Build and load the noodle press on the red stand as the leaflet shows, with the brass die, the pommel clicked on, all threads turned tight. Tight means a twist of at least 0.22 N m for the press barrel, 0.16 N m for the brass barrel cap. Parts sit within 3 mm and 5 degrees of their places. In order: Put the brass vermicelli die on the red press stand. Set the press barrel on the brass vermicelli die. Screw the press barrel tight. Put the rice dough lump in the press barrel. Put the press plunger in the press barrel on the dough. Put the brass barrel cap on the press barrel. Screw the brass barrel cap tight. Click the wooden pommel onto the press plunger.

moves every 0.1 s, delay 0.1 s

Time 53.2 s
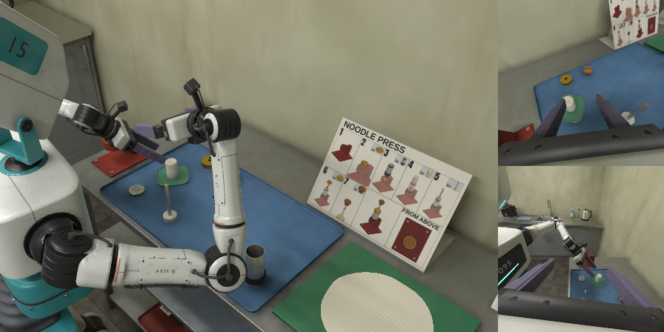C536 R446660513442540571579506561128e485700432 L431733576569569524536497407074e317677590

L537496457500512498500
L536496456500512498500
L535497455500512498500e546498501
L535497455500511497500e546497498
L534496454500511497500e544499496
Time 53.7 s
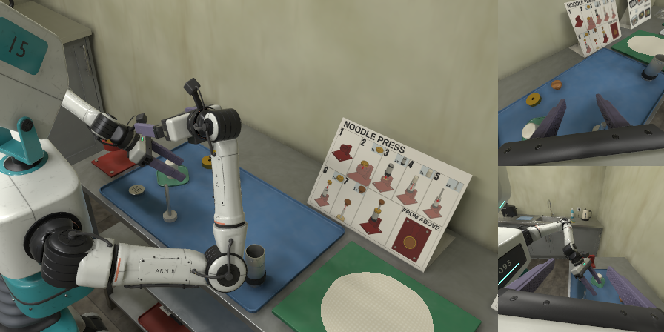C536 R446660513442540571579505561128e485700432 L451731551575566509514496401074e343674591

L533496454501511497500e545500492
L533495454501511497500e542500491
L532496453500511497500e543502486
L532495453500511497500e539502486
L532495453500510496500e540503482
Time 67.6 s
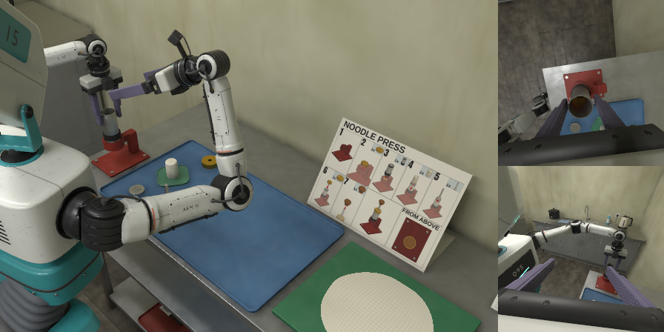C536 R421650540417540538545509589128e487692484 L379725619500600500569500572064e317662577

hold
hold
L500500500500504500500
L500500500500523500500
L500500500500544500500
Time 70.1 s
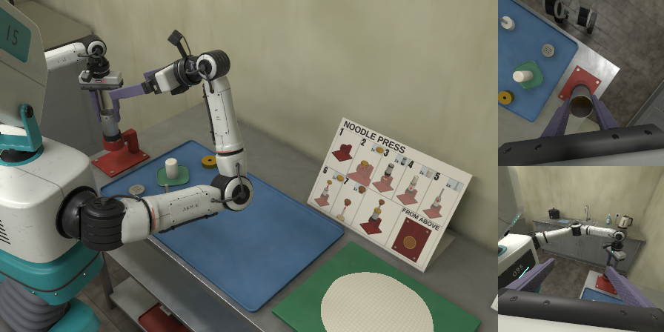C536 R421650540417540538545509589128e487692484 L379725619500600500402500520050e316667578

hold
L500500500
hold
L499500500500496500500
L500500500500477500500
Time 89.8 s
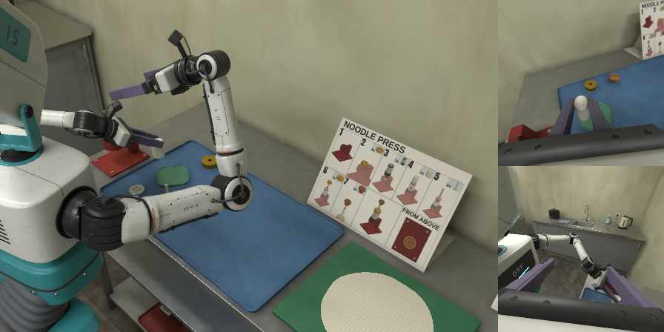C536 R421650540417540538545509589128e487692484 L418732604568557547558500418033e296690575

L463465517500489500500e477482494
L463462517500489500500e478482493
L463463516500489500500e481481493
L464464515500489500500
L464464515500490500500
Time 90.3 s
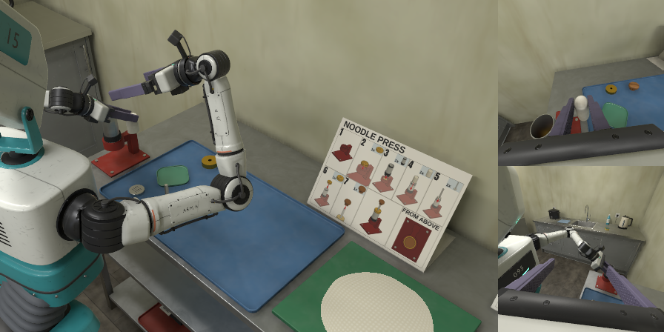C536 R421651540417540538545509589128e487692485 L398713613556557560573500432033e284681571

L464467515500491500500
L468474514501492500500
L474483511501493501500
L483496507500495501500
L492506504500497500500
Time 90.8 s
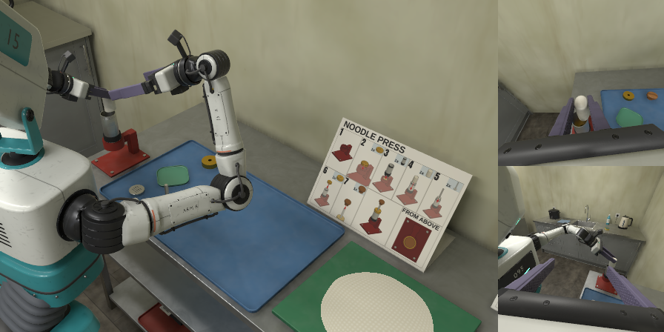C536 R421650540417540538545509589128e487692485 L381699620546556568583500444033e276677567

L497507502500498500500
hold
hold
L501505500
L501510500
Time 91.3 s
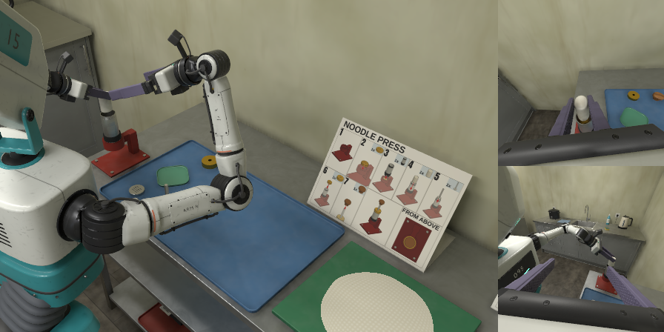C536 R421650540417540538545509589128e487692485 L380701620545557569584500446033e276678567

L500513500
L500513500
L500514500
L500515500
L500515500e498502499
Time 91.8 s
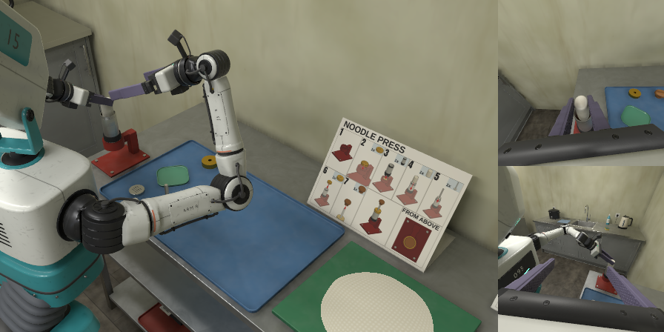C536 R421650540417540538545509589128e487692485 L380709621545557569584500446033e276681566

L499514500
L499511500
L500509500500500500524
L500505500
hold
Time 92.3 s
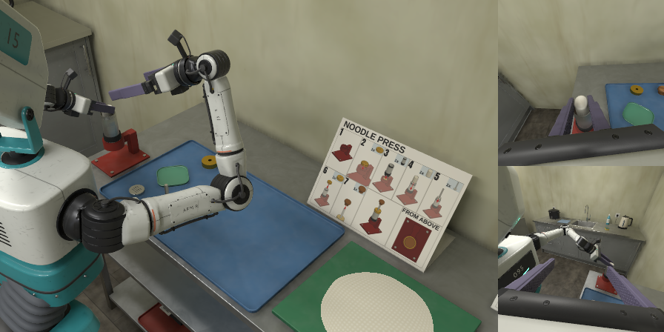C536 R421650540417540538545509589128e487692485 L380715621545557569584500446033e275682566

hold
hold
hold
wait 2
L501493496500502500500
L504487490500504500500
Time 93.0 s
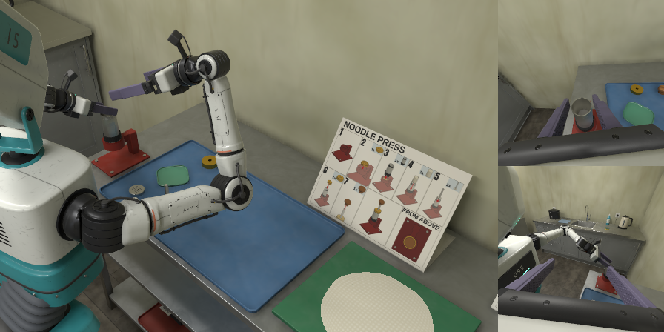C536 R421650540417540538545509589128e487692485 L380715620545557569584500445057e275682566

L514491478500508500500
L524498467499511500500
L531505460499513501500
L533509457500513501500e515499510
L534511455499513500500
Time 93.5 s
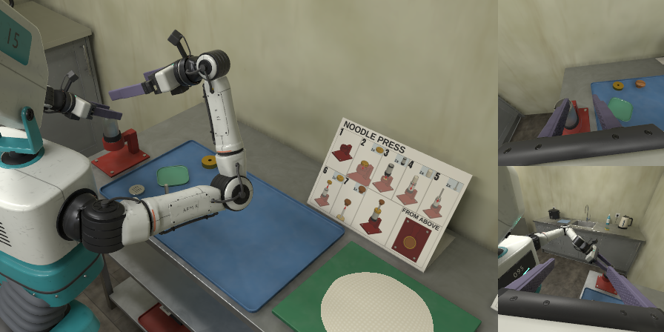C536 R421650540417540538545509589128e487692485 L391713604556557559572501431057e279681569

L534509455499514500488
L534510454499515501500
L534508454499515501500
L533506453499515500500e528501510
L532505453500515500500e530501509
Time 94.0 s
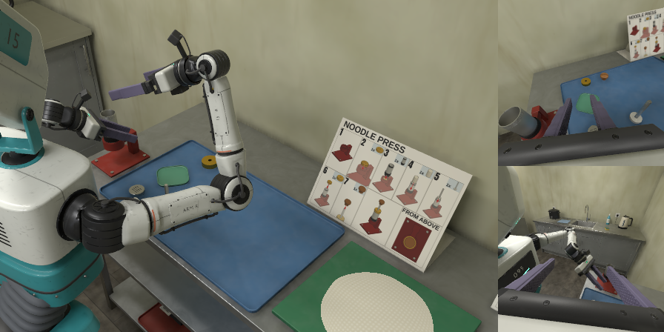C536 R421650540417540538545509589128e487692485 L409718579569559542552500414045e293683575

L531503452500515500500e531500509
L531502452499515500500
L530502453499514500500
L529503455500514500500
L526510463500512500500
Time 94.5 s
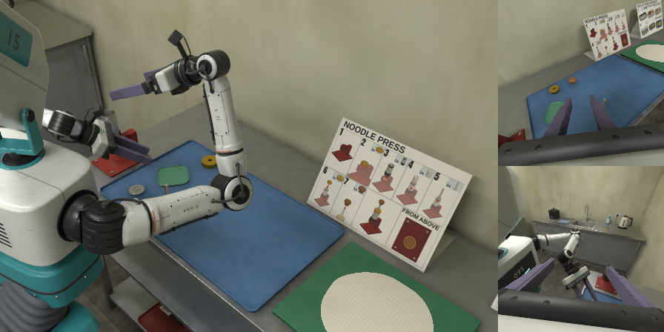C536 R421650540417540538545509589128e487692485 L426720553578559521526500404045e312685578

L521514474500509500500e524506500
L514515486500506500500
L508514495
L503510500
hold
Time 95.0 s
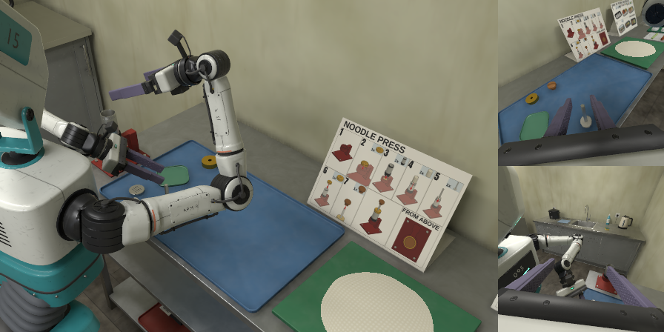C536 R421650540417540538545509589128e487692485 L435727543579560512515501401045e320689578

hold
hold
L503509500
L506518500
L508524500
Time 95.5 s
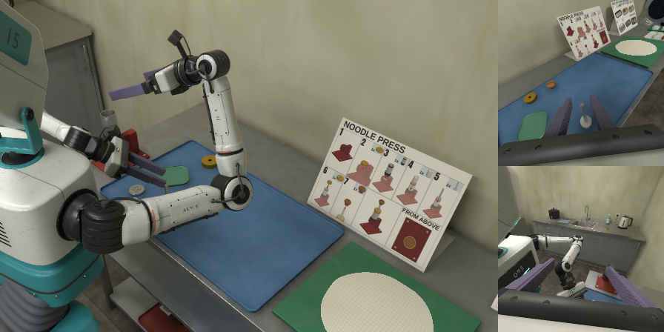C536 R421650540417540538545509589128e487692485 L436731543579560512515500401045e321692578

L508525501
L507522501
L506518501e503509498
L504514501
L503509501
